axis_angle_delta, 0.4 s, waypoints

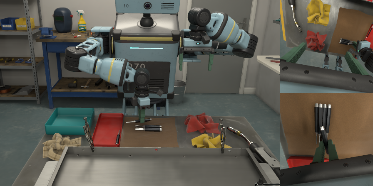R 415 -14 63, 1 0 -100, 95 31 1, 12. L 450 210 329, 0 0 -100, 0 -100 0, 110. Base. Camera 1607 13 659, -93 -3 -36, -3 100 1

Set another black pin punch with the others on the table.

right position: -0.7 3.2 0.0; rotation: -0.01 0.00 -1.00 12.2; gripper: 0.0
base: 0.0 0.0 0.0
